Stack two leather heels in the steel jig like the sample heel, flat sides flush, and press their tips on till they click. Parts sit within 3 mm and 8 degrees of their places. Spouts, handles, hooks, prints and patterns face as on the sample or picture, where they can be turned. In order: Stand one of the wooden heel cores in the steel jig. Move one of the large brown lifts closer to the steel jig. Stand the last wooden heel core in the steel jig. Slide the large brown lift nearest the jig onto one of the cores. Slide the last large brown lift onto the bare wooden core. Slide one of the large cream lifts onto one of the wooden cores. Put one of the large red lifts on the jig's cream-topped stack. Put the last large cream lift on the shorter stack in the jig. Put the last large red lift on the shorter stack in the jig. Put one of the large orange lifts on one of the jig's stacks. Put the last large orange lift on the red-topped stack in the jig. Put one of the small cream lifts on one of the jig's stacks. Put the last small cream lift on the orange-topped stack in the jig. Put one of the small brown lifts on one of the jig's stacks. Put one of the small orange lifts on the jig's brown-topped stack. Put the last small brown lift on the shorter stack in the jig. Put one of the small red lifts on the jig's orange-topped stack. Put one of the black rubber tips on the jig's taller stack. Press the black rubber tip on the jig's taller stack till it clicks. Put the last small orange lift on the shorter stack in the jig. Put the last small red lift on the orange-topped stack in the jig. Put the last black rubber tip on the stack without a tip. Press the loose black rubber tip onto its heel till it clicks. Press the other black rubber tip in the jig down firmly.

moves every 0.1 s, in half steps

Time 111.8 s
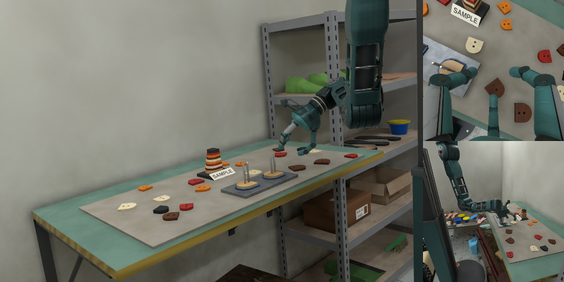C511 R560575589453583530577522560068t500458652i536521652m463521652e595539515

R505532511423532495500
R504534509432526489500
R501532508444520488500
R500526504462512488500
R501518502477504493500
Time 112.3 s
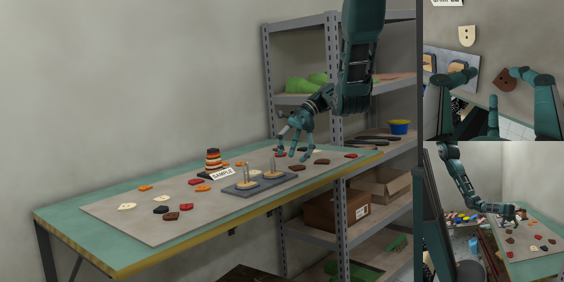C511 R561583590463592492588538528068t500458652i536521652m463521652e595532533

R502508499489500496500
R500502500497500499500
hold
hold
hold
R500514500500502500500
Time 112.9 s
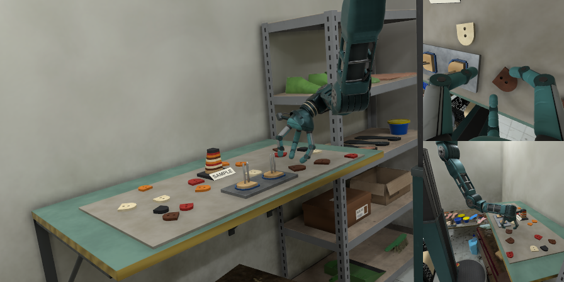C511 R561583590464593489589538527068t500458652i536521652m463521652e595531535

R501528497t500504499i495497499m505497499
R501528497502502499500t500502500i498499500m501499500
R500520500m502499500
R500512500t500505499i495497499m505497499
R500508500t500501500i499499500m501499500
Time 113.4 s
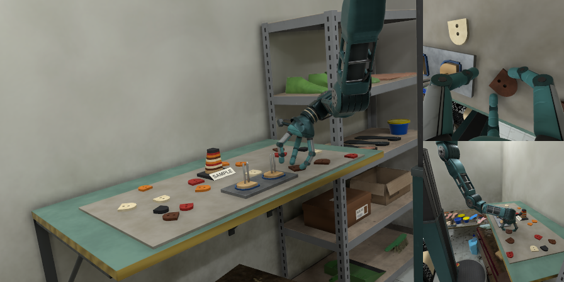C511 R561589590464593490589538526063t500460652i534520652m466520652e595531535

Rt500504499i495497499m505497499
Rt500499501i502501501m498501501
hold
Rt500498501
Rt500502500i498499500m502499500
Rt500508500i492496500m507496500
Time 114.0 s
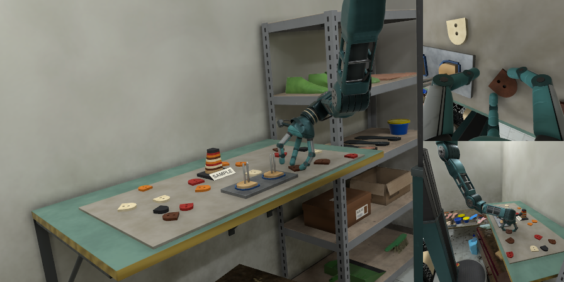C511 R561590590464593490589537526059t500462652i533519652m467519652e595531535

R500504500t500504500i498499500m502499500
Rt500504499i494497499m505497499
Rt500504499i493496498m507496498
Rt500505499i492495498m508496498
Rt500504499
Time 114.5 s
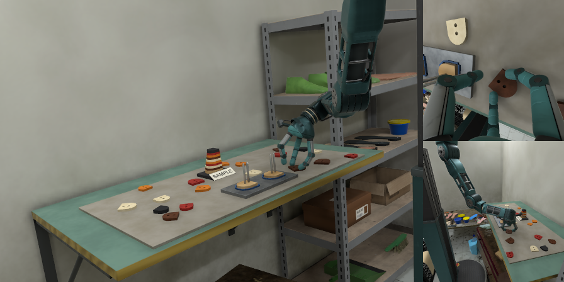C511 R561590590464593490589537526048t500470652i529517652m471517652e595531535

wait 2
R499502498
R499500498
R499488498505500502500
R499472498516498506500
R499454494542488512500
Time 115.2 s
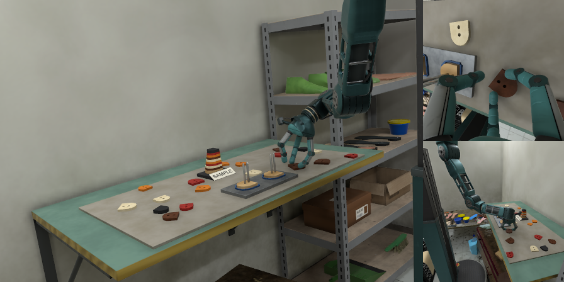C511 R561587590462592495588537528047t500472651i529517653m470517652e595533532

R500444489566476516500
R496444486578468513500
R493450485583464509500
R492458488584462502500
R491460489583462494500
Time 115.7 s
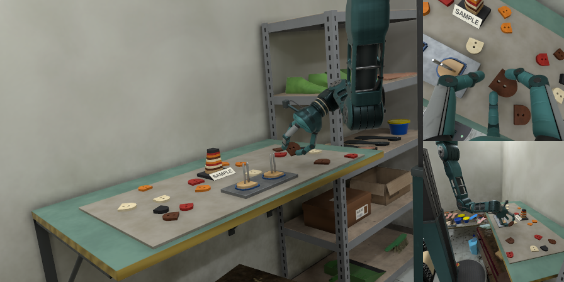C511 R560573588448575542571510570047t500472651i529517653m470517652e595540511

R490458487580462482500
R489456485574460469500
R486454484566462455500
R485454485561466445500
R482458484556470440500
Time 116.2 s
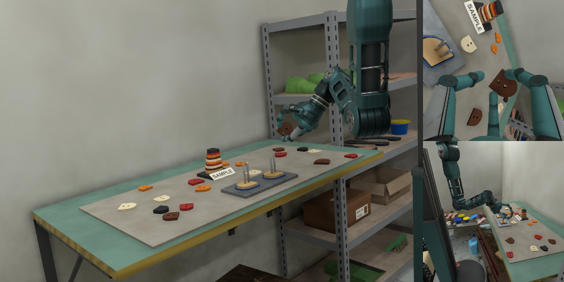C511 R557561585449555566534443575047t500472651i529517653m470517652e593542498

R482462484552472435500
R482464484550476430500
R484466483549480428500
R483472481547480424500
R484474483546482422500
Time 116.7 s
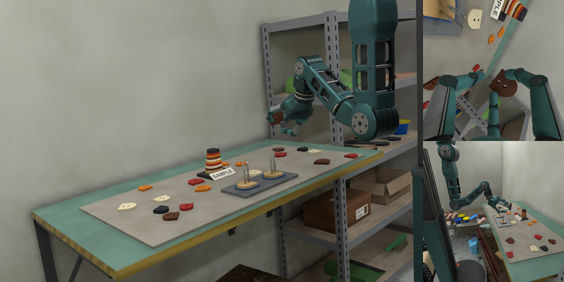C511 R553552581464550579478413545047t500472651i529517653m470517652e594542492

R484478483541482420500
R484482483536482418500
R483488486529482417500
R483494486522480416500
R485498487513476416500
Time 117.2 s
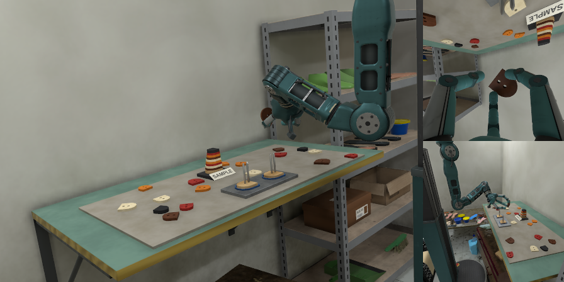C511 R548547576484542590412453507047t500472651i529517653m470517652e593542494

R487502486502472416500
R489510490486470419500
R490514491470470423500
R491518495458470429500
R490524498446468432500
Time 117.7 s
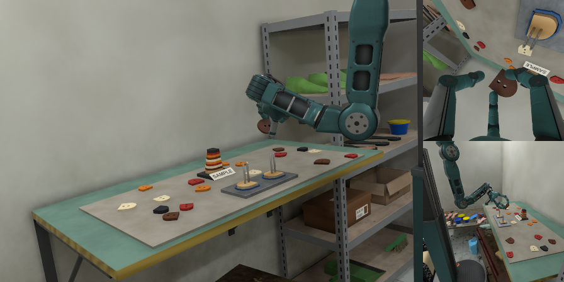C511 R545551573497564577404520479047t500472651i529517653m470517652e585541497

R491534500439468437500
R491542500437470443500
R493548499441476452500
R496548500448484462500
R498538501460490474500
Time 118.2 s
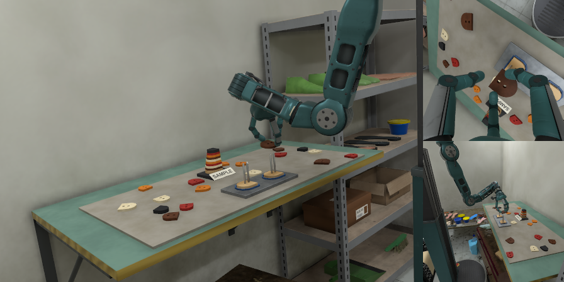C511 R544563572521591536429540441047t500472651i529517653m470517652e572538507

R498522501476496485500
R500510500489498494500
hold
hold
hold
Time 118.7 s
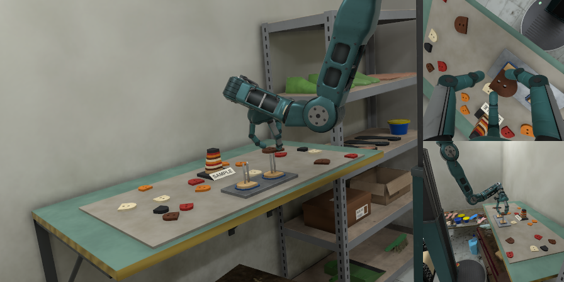C511 R544566572527593526434537435047t500472651i529517653m470517652e569537510

hold
hold
hold
hold
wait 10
R499502498501504502500
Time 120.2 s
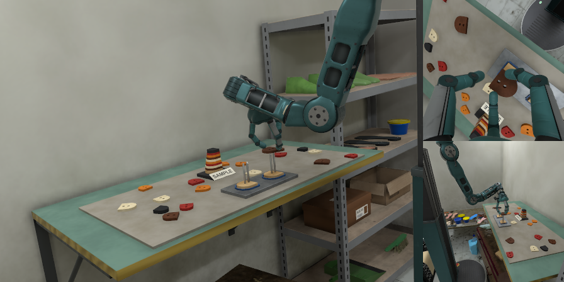C511 R544566572527593526433537435047t500472651i529517653m470517652e569537510

R501506497501506502500
R501510497
R500512500
R500514500
R500518500
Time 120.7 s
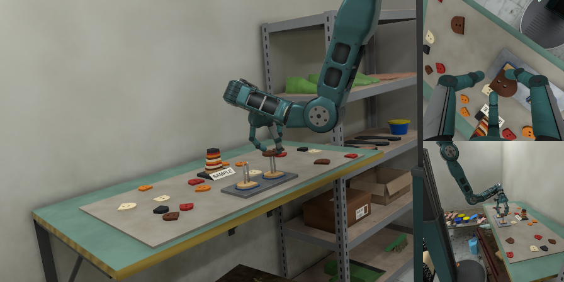C511 R544569571527593525432537437047t500472651i529517653m470517652e569537510

R500528500
R500538500
R500542500
R500542500
R500544500
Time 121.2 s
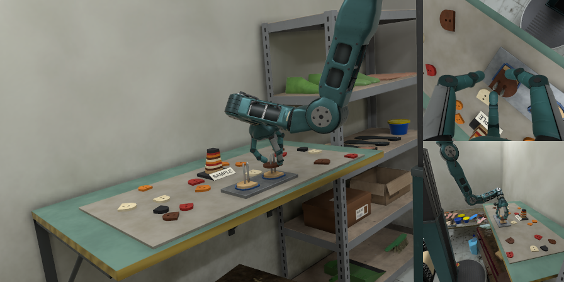C511 R544579572527593525432537437047t500472651i529517653m470517652e570537509

R500540500
R500528500
R500512500
R500504500
hold
hold
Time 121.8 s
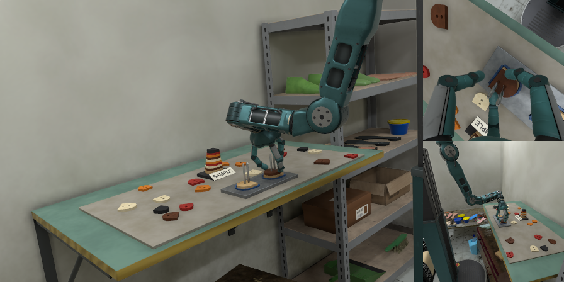C511 R544584572527593526431537437047t500472651i529517653m470517652e571538509

hold
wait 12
R500500500i493496498m507496498
R500498500t500496501i497499499m503498499
Rt500489502i504502500m497502500
R500492500t500487502i507504500m493504500
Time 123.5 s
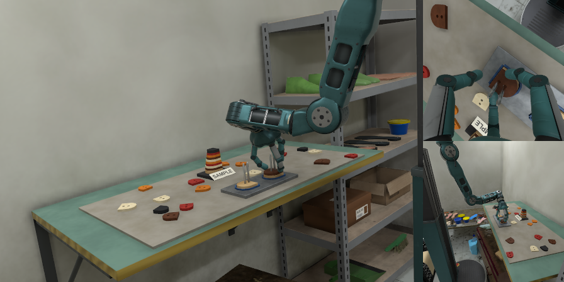C511 R544584572527593525432537437053t500466652i530517652m470517652e571538509

R500478500t500490501i508505500m492504500
R503460501m495503500
R521440513500498500500i502501500
R543432529500494500500
R575458550500488500500
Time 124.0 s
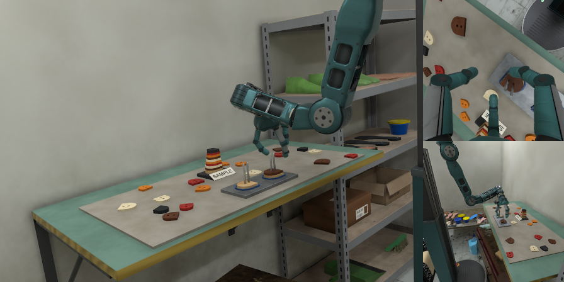C511 R550571576525593526433537435067t500458653i536521653m464521652e573538509

R598492568500484500500
R611514573501482497500
R611522573501480497500
R607530573502482499500
R601534569502484499500
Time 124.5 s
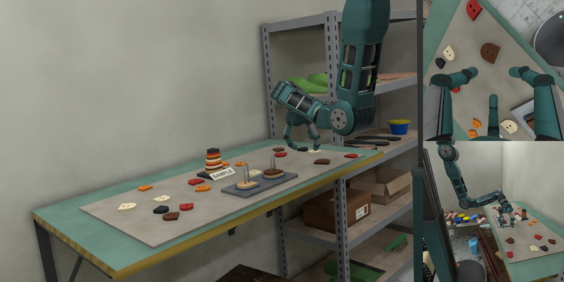C511 R578575595522593529445536425067t500458653i536521653m464521652e585540507

R588536559502484499500
R571538547502488499500
R543534529502492499500
R522526514
R507514506
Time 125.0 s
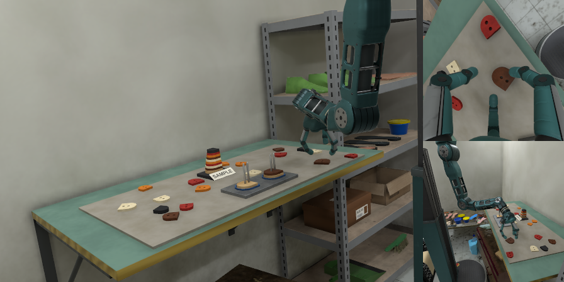C511 R592583604520593531451537421067t500458653i536521653m464521652e589540508

hold
hold
hold
hold
R500516500501496502500t500501500i499499500m501500500
R499528498501492502500t500505499i494497499m505497499
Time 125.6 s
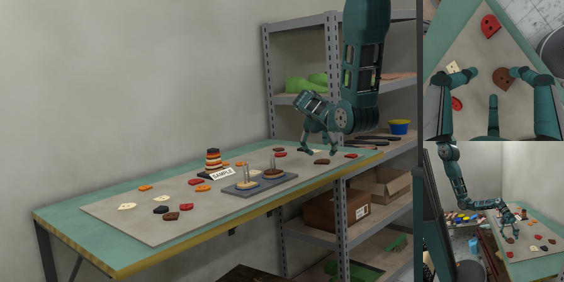C511 R592584604519593532452537421067t500458653i536521653m464521652e589540508

R499530498t500503500i498499500m502499500
R500522500t500502500i497498500m502499500
R500514500i501500500
R500506500
hold
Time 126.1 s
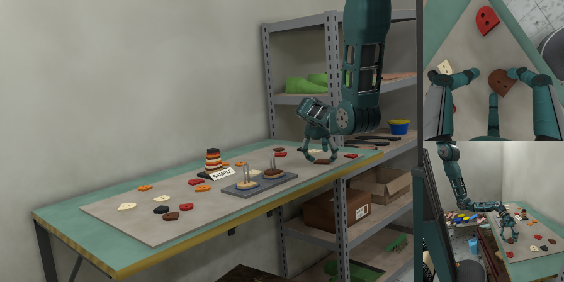C511 R592590604518593533454537420060t500462653i533519652m466519652e589541507

hold
R500502500t500503500i498499500m502499500
R500504500t500509500i493496500m507496500
Rt500511500i490494500m510494500
Rt500505500i497499500
Rt500502500m501500500
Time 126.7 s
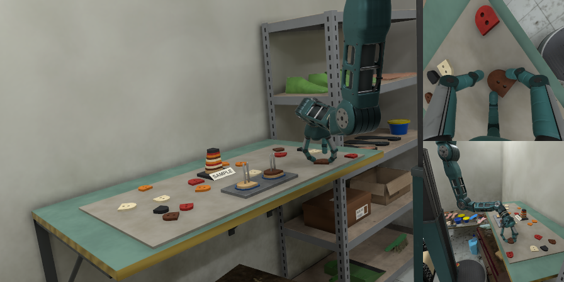C511 R591590604518593533454537420048t500471653i530517653m471517653e589541507

Rt500504499i493496498m505497498
Rt500506498i491495497m507496497
hold
Rt500503499i491495498m508495498
R500500500502500499500
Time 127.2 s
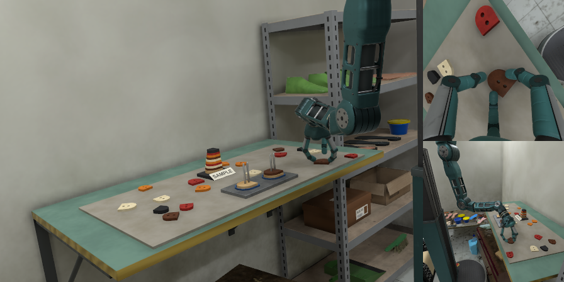C511 R591590604518593533454537420044t500476651i529517652m471517653e589541507

R497484499504502500500
R493466494511510500500
R473448479521534504500
R453440464534558511500m508495497
R442444458545572522500
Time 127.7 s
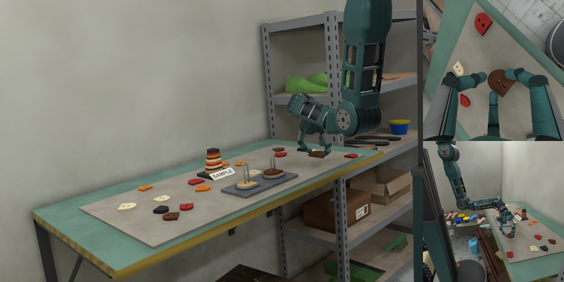C511 R588582601522589540440545433043t500477651i529517653m471517653e588541505

R439454457549574531500
R442464458549570542500
R447470460551562550500i491495497
R454476461553554560500
R456480460552544567500
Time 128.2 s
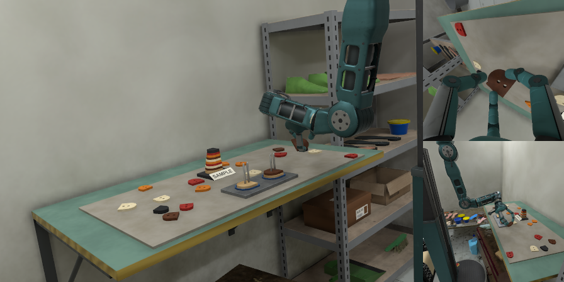C511 R572570590522572565403524507043t500477651i529517653m471517653e584541504

R457480462548536573500
R458482464541530578500
R458482464527524584500
R455482463511518589500
R451480463492514591500
